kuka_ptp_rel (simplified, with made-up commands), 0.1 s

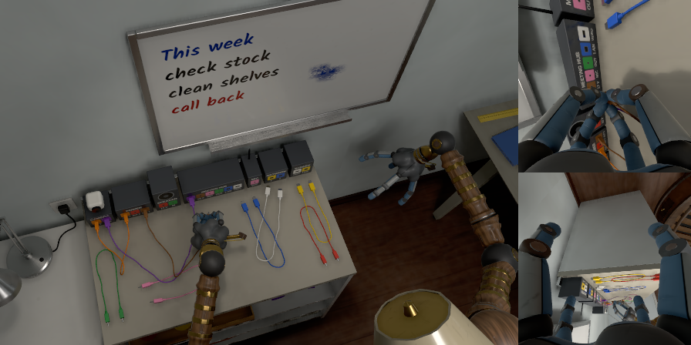R joints 60 57 -68 77 81 -91 -115, 744 -405 94, 9 49 -87, -59 73 35, 195, tips 0 -110 179, 109 0 179, 0 109 179, -109 0 179. L joints 73 30 -86 112 18 -60 63, 780 256 73, 78 -13 -61, -54 -63 -56, 4, tips 0 17 177, 7 3 171, -2 -7 171, -16 -4 177. Torso joints 297. Base. Camera 67 357 1755, 44 -17 -88, -29 -96 4

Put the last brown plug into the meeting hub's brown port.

L: PTP_REL {A1 -3.52, A2 -0.60, A3 2.74, A4 -1.48, A5 -3.53, A6 -1.30, A7 3.68}
L: GRIP(0.0)
L: SET_ring({ring_x -0.7, ring_y 0.8, ring_z 1.0})
